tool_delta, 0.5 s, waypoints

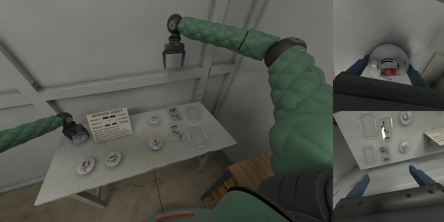R 48 272 741, 0 100 0, -96 0 -29, 110. L -668 742 502, 0 100 0, 94 0 35, 99. Base. Head -17 42. Camera 759, 0 68 74, 100 0 0

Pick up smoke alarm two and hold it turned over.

R500500501500500500462 L500499473500500500490 B500500500 E501500
